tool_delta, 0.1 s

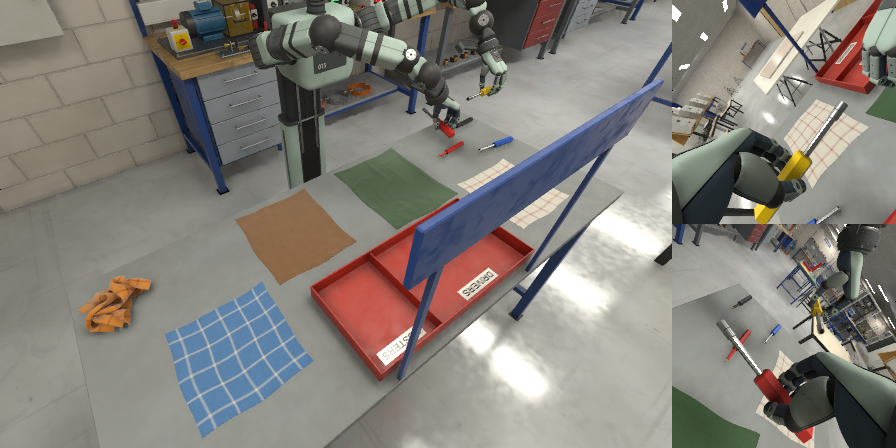R 329 565 978, 0 100 0, 92 0 39, 16, tips 12 24 104, 17 52 105, 3 53 105, -11 54 102. L 490 507 1091, 0 100 0, -59 0 81, 18, tips 13 -22 105, 18 -52 106, 4 -53 105, -10 -52 102. Base. Camera 770, -1 72 69, 100 1 0

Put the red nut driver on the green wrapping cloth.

R499500501500500500485t501519494i500489496m500495498r501495499 L500499500500500500485t500479493i499513495m500505498r500504498 B486494494
